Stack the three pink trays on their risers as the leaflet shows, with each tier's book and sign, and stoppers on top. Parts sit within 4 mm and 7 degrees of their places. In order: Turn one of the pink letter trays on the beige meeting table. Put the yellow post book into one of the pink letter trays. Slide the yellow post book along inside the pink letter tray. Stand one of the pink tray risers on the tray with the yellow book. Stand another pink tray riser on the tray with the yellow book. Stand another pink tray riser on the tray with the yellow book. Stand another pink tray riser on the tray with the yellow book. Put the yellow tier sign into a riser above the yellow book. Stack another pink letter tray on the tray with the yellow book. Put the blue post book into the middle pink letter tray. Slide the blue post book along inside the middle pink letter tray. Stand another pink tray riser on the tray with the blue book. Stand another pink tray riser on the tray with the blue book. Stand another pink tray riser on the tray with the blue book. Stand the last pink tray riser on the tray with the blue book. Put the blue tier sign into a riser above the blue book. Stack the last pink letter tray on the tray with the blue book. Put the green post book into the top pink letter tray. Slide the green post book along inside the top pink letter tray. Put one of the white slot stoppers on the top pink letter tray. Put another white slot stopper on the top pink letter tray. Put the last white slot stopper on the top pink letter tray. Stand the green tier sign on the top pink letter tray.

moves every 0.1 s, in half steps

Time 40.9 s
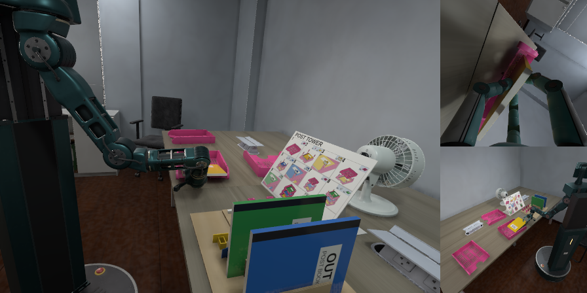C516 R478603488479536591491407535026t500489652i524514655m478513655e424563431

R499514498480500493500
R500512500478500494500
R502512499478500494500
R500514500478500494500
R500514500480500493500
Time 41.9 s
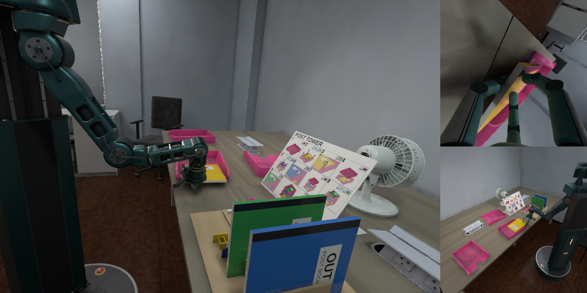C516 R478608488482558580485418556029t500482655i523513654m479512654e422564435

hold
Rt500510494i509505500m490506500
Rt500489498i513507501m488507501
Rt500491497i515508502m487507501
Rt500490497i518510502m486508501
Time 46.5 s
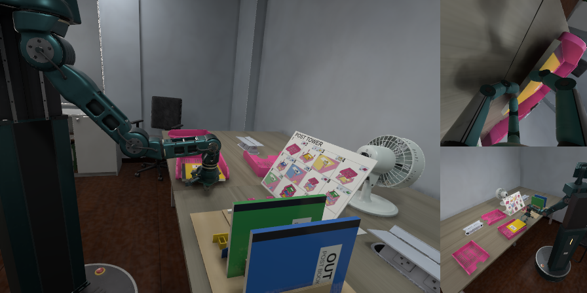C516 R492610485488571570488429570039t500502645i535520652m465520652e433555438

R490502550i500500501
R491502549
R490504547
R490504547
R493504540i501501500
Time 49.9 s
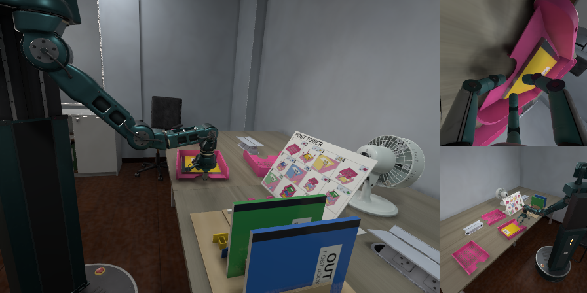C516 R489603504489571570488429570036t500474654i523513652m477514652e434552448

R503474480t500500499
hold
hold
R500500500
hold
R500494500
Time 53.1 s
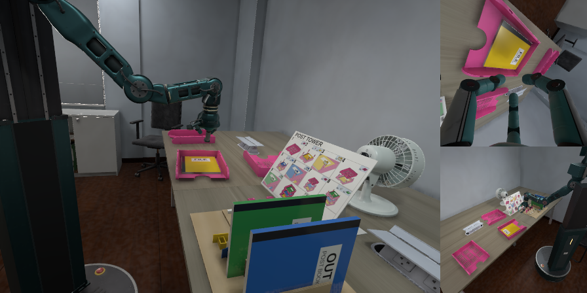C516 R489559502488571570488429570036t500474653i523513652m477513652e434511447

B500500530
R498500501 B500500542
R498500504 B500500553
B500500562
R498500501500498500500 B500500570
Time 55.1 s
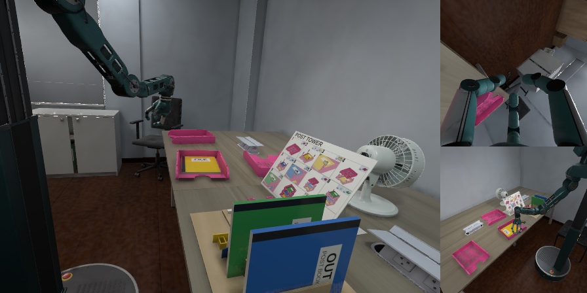C516 R412558569445571544445429544036t500474653i523513652m477513652e408511491

B535500499
B546500499
B555500500
B562500500
B567500500
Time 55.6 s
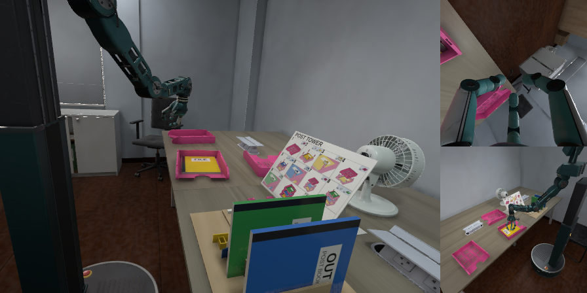C516 R436559575445571544445429545036t500474653i523513652m477513652e431511497

B570500500
B570500500
B568500500
B565500500
B559500500
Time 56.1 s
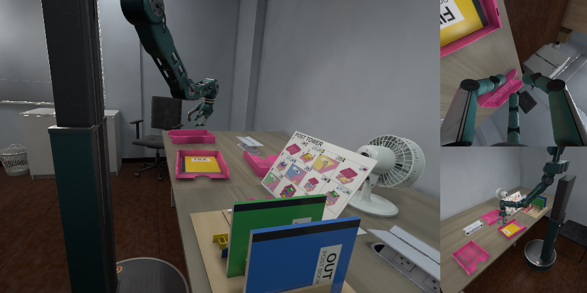C516 R470559584445571544445429545036t500474653i523513652m477513652e465511507

B551500500
B541500500
B530500500
B518500499
hold
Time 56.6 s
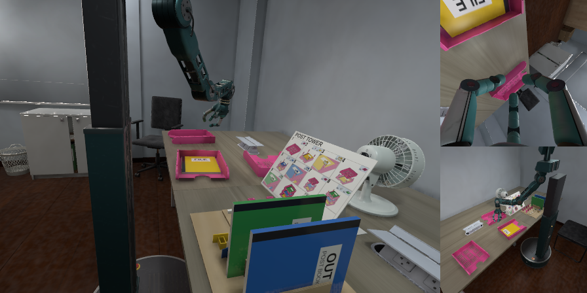C516 R490559590445571544445429545036t500474653i523513652m477513652e483511512

hold
hold
hold
hold
hold
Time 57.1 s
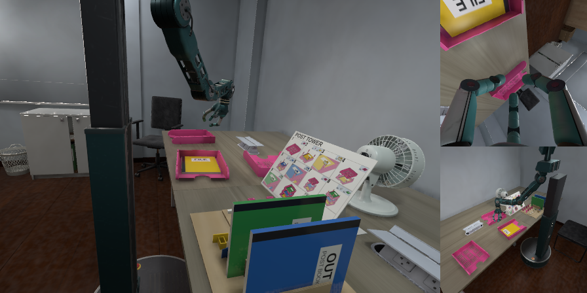C516 R489558589445571545445429545036t500474653i523513652m477513652e483511512

hold
hold
hold
R509504478500502497500
R522510456499506496500
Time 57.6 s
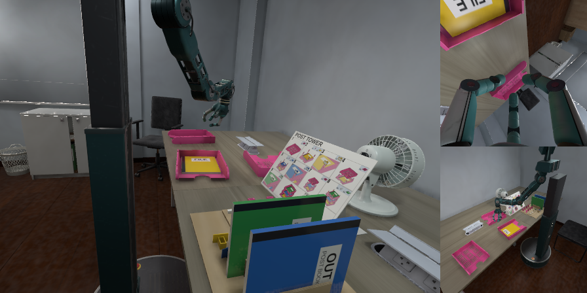C516 R489559588446571545445430545036t500474653i523513652m477513652e483512511

R537516425500510493500
R547520403500512490500
R552524386497514490500
R556524381497516490500
R555524379496518488500
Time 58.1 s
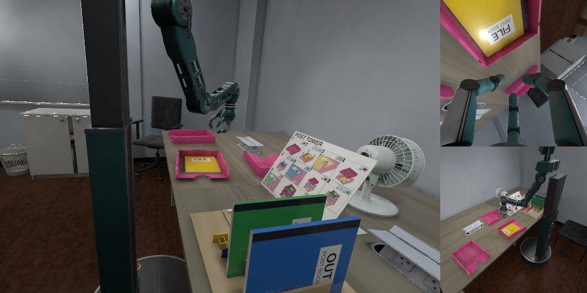C516 R502564564457576550445435552036t500474653i523513652m477513652e481525491

R555526379494520489500
R553526381493520490500
R555526379492522489500
R552524379492522489500
R552524379492522489500
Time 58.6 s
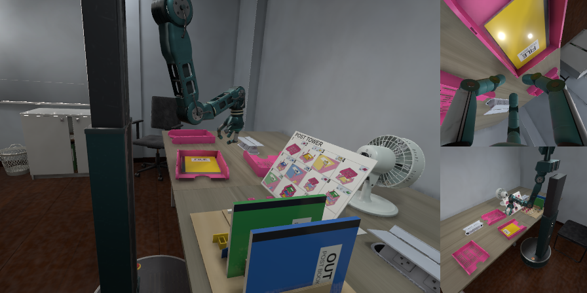C516 R516570533475582552450443565036t500474653i523513652m477513652e474532472

R551524377490522490500
R551524377488524491500
R551522377488524491500
R549520379487524490500
R550520376486524491500
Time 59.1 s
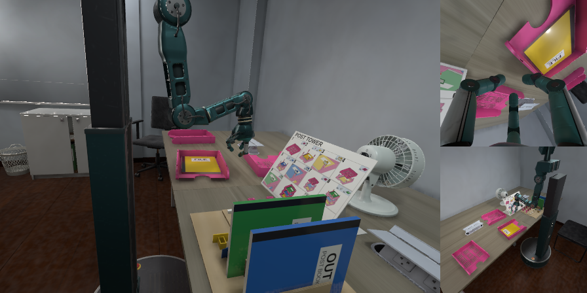C516 R529576501491587548461453579036t500474653i523513652m477513652e468533462

R550520376486524491500
R548520377485524494500
R547520375485524494500
R548518374485524494500
R548516374485524494500
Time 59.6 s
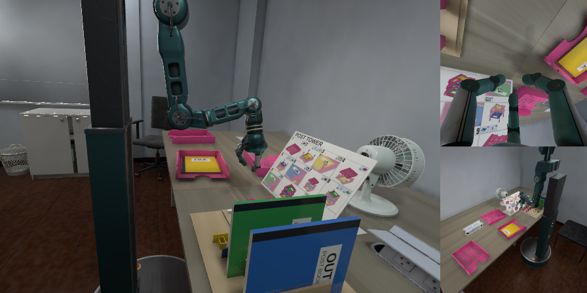C516 R541581469506592538476464590036t500474653i523513652m477513652e468533459

R548516374484524495500
R547516375484524495500
R546516374485526496500
R546516374485526496500
R547516373483528498500
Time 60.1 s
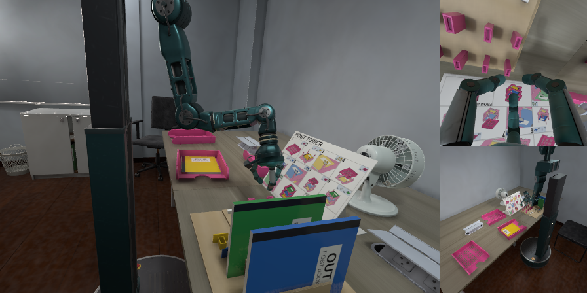C516 R552585436515596525496476597036t500474653i523513652m477513652e478532454

R546516374484528499500
R545514377484526499500
R544514385486526498500
R537516403487522500500
R531518425490518500500
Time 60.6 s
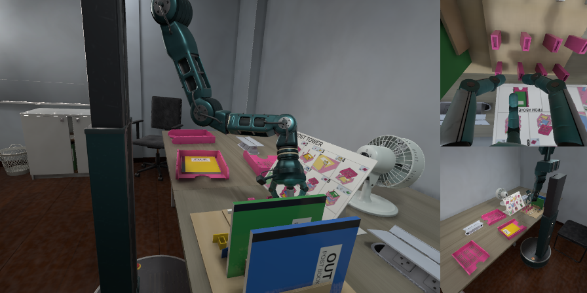C516 R562589406519598510518487598036t500474653i523513652m477513652e493525444

R522524459
R514528485496504498500
R506520501
hold
R503500500
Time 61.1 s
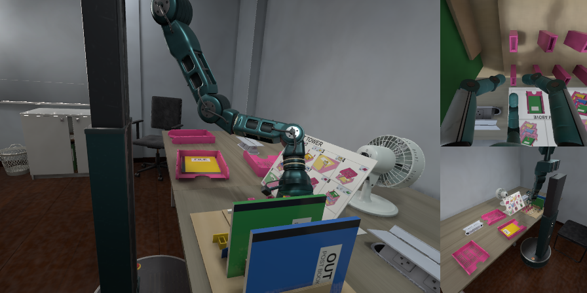C516 R565594401520598506522490597036t500474653i523513652m477513652e498522441

hold
hold
hold
R504512502
R505526504
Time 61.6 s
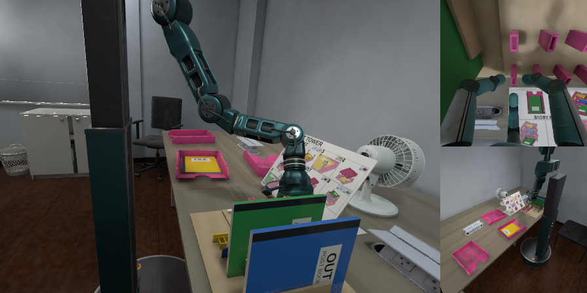C516 R565595401520598506522490597036t500474653i523513652m477513652e499522441

R507532502
R507530502
R507524502
R504520502
hold
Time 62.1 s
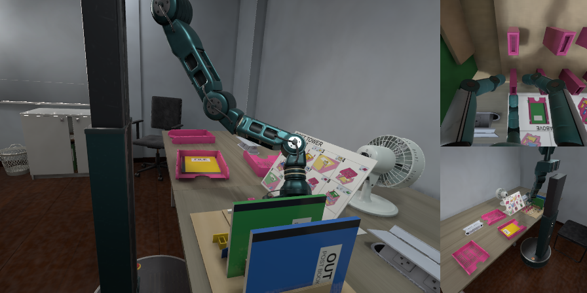C516 R567602401520598506522490597036t500474653i523513652m477513652e503519440

hold
hold
hold
Rt500513500i492496501m508496501
Ri489494498
Ri488493497m508495500
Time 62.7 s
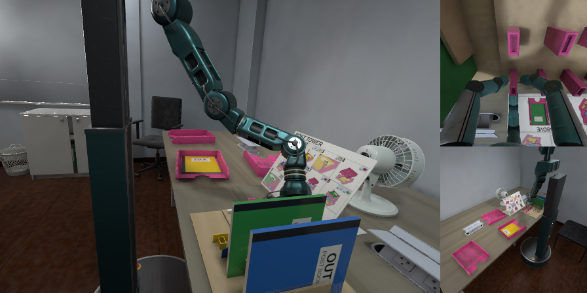C516 R567603401520598506522490597022t500484653i518510653m481511653e503519440

Ri487493495m507496499
Rt500503499i488493495
Rt500505499i488493495
Rt500508498i487493494m504498499
Rt500510496m506497498
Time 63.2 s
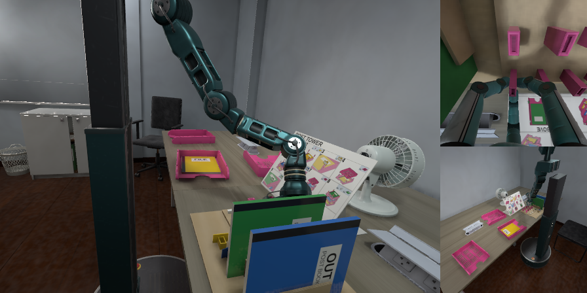C516 R567603401520598506522490597013t500485654i511506652m486508653e503519440

Rt500512495m508496497
Rt500514493m509495496
hold
hold
R500490500
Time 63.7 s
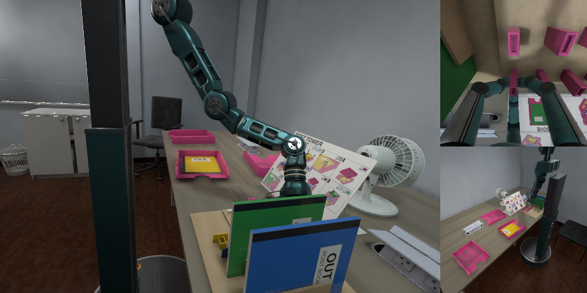C516 R567603401520598506522490597011t500486654i511507652m487508653e503519440

R500476500
R500460500
R500450500
R498448501
R500452500
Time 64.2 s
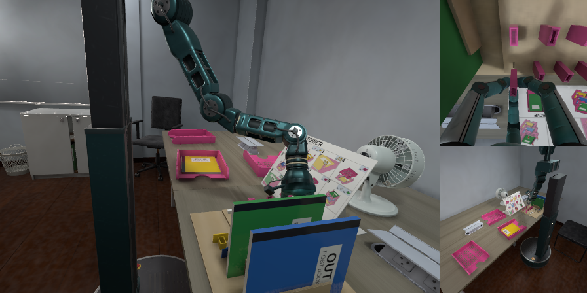C516 R567593401521598506522490597011t500487654i511507652m487508653e500522441

R500470500
hold
hold
hold
R493488518502492499500
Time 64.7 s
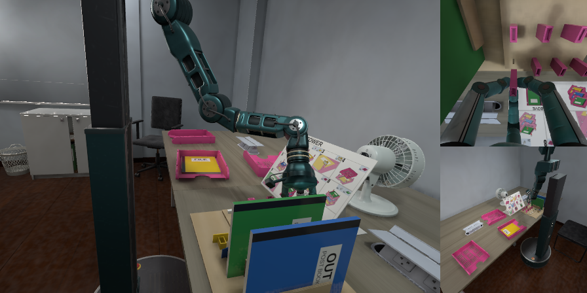C516 R567589402520598506522490597011t500487654i511507652m487508653e499522441

R481474539502482499500
R465462571500470500500
R455454593498464501500
R445456611500460500500
R440462617500460500500
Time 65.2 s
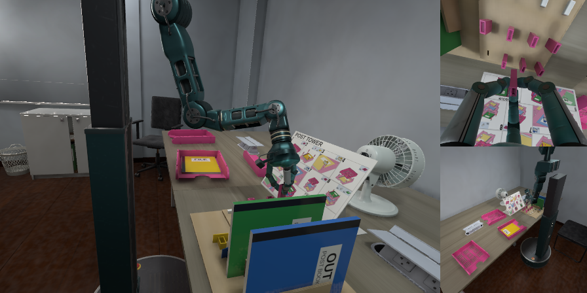C516 R557579423518598511494490599011t500487654i511507652m487508653e485530451

R436472622500462500500
R438480624500464500500
R436488622501464502500
R434492622500466503500
R432496623501468502500
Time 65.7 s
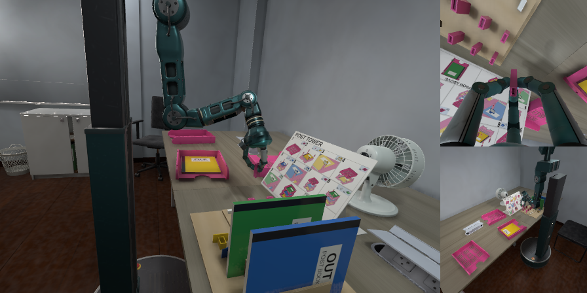C516 R540574454514598514464492593011t500487654i511507652m487508653e464534459

R429500623501468502500
R427504619501468502500
R426506618501468502500
R423508617503466500500
R422510616503466500500
